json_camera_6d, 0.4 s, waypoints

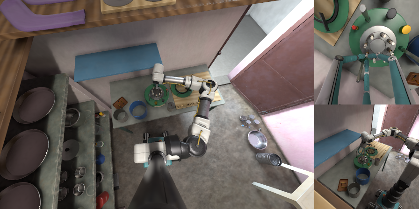R 1 -189 1059, -2 23 97, -92 38 -11, 10, tips 0 -11 199, 10 6 199, -11 6 199. Base. Camera 1079, 0 -36 -93
{"arm": {"position": [0.001, -0.189, 1.059], "rotation": [0.393, 0.898, -0.199, -0.919, 0.378, -0.111], "gripper": 0.010, "thumb": [0.000, -0.011, 0.199], "index": [0.010, 0.006, 0.199], "middle": [-0.011, 0.006, 0.199]}, "base": [0.000, 0.000, 0.000]}

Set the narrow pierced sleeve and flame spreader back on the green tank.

{"arm": {"position": [0.044, -0.156, 0.988], "rotation": [0.487, 0.844, -0.223, -0.873, 0.465, -0.146], "gripper": 0.040, "thumb": [0.000, -0.028, 0.199], "index": [0.025, 0.015, 0.199], "middle": [-0.025, 0.014, 0.199]}, "base": [0.000, 0.000, 0.000]}
